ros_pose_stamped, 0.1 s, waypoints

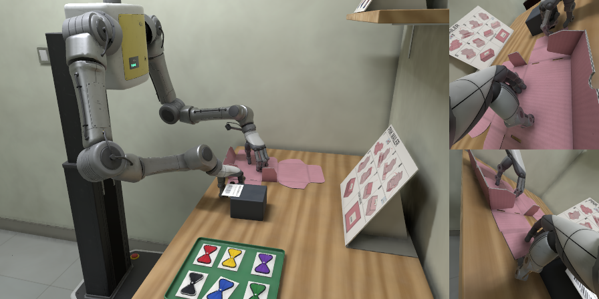R 484 -61 807, 16 9 -98, 73 66 18, 26, tips 15 22 122, 17 80 123, 7 47 80, -11 43 71. L 534 203 818, 1 0 -100, -64 77 0, 62, tips 12 -13 133, 24 -93 135, 6 -90 135, -11 -94 131. Base. Camera 667 -1251 1430, -17 92 -35, 98 18 -1
right_pose: {position: {x: 0.4836, y: -0.0609, z: 0.8075}, orientation: {x: 0.404, y: 0.910, z: 0.075, w: 0.053}}
right_gripper: {position: 0.0256}
right_thumb: {thumb_x: 0.0150, thumb_y: 0.0217, thumb_z: 0.1216}
right_index: {index_x: 0.0170, index_y: 0.0800, index_z: 0.1233}
right_middle: {middle_x: 0.0069, middle_y: 0.0470, middle_z: 0.0804}
right_ring: {ring_x: -0.0105, ring_y: 0.0434, ring_z: 0.0709}
left_pose: {position: {x: 0.5343, y: 0.2026, z: 0.8178}, orientation: {x: -0.342, y: 0.940, z: 0.000, w: 0.005}}
left_gripper: {position: 0.0622}
left_thumb: {thumb_x: 0.0124, thumb_y: -0.0128, thumb_z: 0.1334}
left_index: {index_x: 0.0238, index_y: -0.0928, index_z: 0.1348}
left_middle: {middle_x: 0.0062, middle_y: -0.0896, middle_z: 0.1346}
left_ring: {ring_x: -0.0112, ring_y: -0.0944, ring_z: 0.1312}
base: {forward: 0.0000, left: 0.0000, turn_left: 0.000}

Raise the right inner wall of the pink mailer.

right_pose: {position: {x: 0.4843, y: -0.0513, z: 0.8069}, orientation: {x: 0.405, y: 0.910, z: 0.076, w: 0.051}}
right_gripper: {position: 0.0257}
right_thumb: {thumb_x: 0.0150, thumb_y: 0.0207, thumb_z: 0.1226}
right_middle: {middle_x: 0.0069, middle_y: 0.0470, middle_z: 0.0805}
right_ring: {ring_x: -0.0105, ring_y: 0.0434, ring_z: 0.0710}
left_pose: {position: {x: 0.5289, y: 0.2030, z: 0.7985}, orientation: {x: -0.345, y: 0.939, z: 0.000, w: -0.002}}
left_gripper: {position: 0.0668}
left_thumb: {thumb_x: 0.0115, thumb_y: -0.0092, thumb_z: 0.1340}
left_index: {index_x: 0.0249, index_y: -0.0916, index_z: 0.1359}
left_middle: {middle_x: 0.0065, middle_y: -0.0919, middle_z: 0.1349}
left_ring: {ring_x: -0.0112, ring_y: -0.0943, ring_z: 0.1312}
base: {forward: -0.0001, left: -0.0002, turn_left: 0.001}
